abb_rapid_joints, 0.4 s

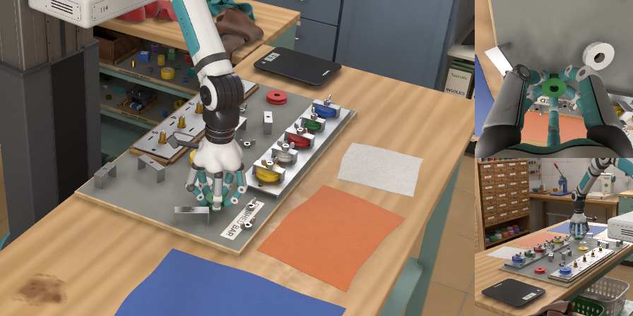R joints 23 62 70 0 47 -79, 665 -254 41, 0 0 -100, 56 83 0, 36, tips 0 -26 146, 25 -8 146, 15 21 146, -15 21 146, -24 -8 146. Torso joints 806. Camera 1429 -1388 997, -45 72 -53, 82 57 7
MoveAbsJ [22.9,62.5,70.4,0.1,46.8,-78.7], vmax, fine, tool0;
g_MoveTo 36.0;
Set_thumb [0.0,-26.1,146.1];
Set_index [25.2,-7.7,145.8];
Set_middle [15.5,21.2,145.9];
Set_ring [-15.4,20.5,146.1];
Set_little [-24.0,-7.8,145.8];
Set_torso [805.7];

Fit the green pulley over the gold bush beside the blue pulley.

MoveAbsJ [20.1,50.1,85.5,0.1,44.1,-74.2], vmax, fine, tool0;
g_MoveTo 21.2;
Set_thumb [0.0,-15.1,141.2];
Set_index [11.8,-3.5,139.2];
Set_middle [7.0,10.0,139.2];
Set_ring [-5.9,8.2,138.8];
Set_little [-12.0,-3.0,139.8];
